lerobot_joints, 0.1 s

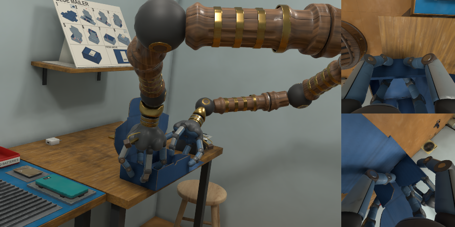R joints 53 58 -99 86 108 -53 -71, 689 -75 846, 2 79 -61, 2 61 79, 29, tips 0 -23 177, 78 0 179, 0 26 176, -88 0 180. L joints 35 89 -119 98 80 -55 -68, 694 136 841, 10 -8 -99, 70 71 1, 42, tips 0 33 177, 32 0 177, -1 -28 177, -27 -1 177. Torso joints 373. Base. Camera 78 1113 1309, 47 -86 -21, -86 -50 11
{"right_j1.pos": 53.3, "right_j2.pos": 58.4, "right_j3.pos": -98.6, "right_j4.pos": 86.4, "right_j5.pos": 107.6, "right_j6.pos": -53.2, "right_j7.pos": -71.0, "right_grip.pos": 15, "right_thumb_x.pos": 0.0, "right_thumb_y.pos": -23.1, "right_thumb_z.pos": 176.5, "right_index_x.pos": 78.1, "right_index_y.pos": 0.4, "right_index_z.pos": 179.3, "right_middle_x.pos": 0.2, "right_middle_y.pos": 25.9, "right_middle_z.pos": 175.6, "right_ring_x.pos": -88.3, "right_ring_y.pos": 0.1, "right_ring_z.pos": 180.1, "left_j1.pos": 35.0, "left_j2.pos": 89.3, "left_j3.pos": -119.0, "left_j4.pos": 98.1, "left_j5.pos": 80.4, "left_j6.pos": -54.5, "left_j7.pos": -67.8, "left_grip.pos": 21, "left_thumb_x.pos": 0.0, "left_thumb_y.pos": 33.3, "left_thumb_z.pos": 177.3, "left_index_x.pos": 32.4, "left_index_y.pos": 0.4, "left_index_z.pos": 177.1, "left_middle_x.pos": -0.6, "left_middle_y.pos": -28.1, "left_middle_z.pos": 176.9, "left_ring_x.pos": -27.3, "left_ring_y.pos": -0.9, "left_ring_z.pos": 177.1, "t1.pos": 372.6, "forward.pos": 0.0, "left.pos": 0.0, "turn_left.pos": 0.0}

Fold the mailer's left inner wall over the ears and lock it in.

{"right_j1.pos": 53.3, "right_j2.pos": 58.4, "right_j3.pos": -98.6, "right_j4.pos": 86.4, "right_j5.pos": 107.6, "right_j6.pos": -53.2, "right_j7.pos": -71.0, "right_grip.pos": 15, "right_thumb_x.pos": 0.0, "right_thumb_y.pos": -23.5, "right_thumb_z.pos": 176.2, "right_index_x.pos": 73.6, "right_index_y.pos": 0.5, "right_index_z.pos": 179.3, "right_middle_x.pos": 0.2, "right_middle_y.pos": 26.4, "right_middle_z.pos": 175.1, "right_ring_x.pos": -85.1, "right_ring_y.pos": 0.0, "right_ring_z.pos": 180.7, "left_j1.pos": 35.2, "left_j2.pos": 89.2, "left_j3.pos": -119.0, "left_j4.pos": 98.0, "left_j5.pos": 80.3, "left_j6.pos": -54.5, "left_j7.pos": -67.9, "left_grip.pos": 17, "left_thumb_x.pos": 0.0, "left_thumb_y.pos": 29.2, "left_thumb_z.pos": 175.2, "left_index_x.pos": 24.4, "left_index_y.pos": 0.4, "left_index_z.pos": 174.1, "left_middle_x.pos": 0.4, "left_middle_y.pos": -21.1, "left_middle_z.pos": 173.9, "left_ring_x.pos": -20.3, "left_ring_y.pos": 0.1, "left_ring_z.pos": 174.1, "t1.pos": 372.6, "forward.pos": 0.0, "left.pos": 0.0, "turn_left.pos": 0.0}
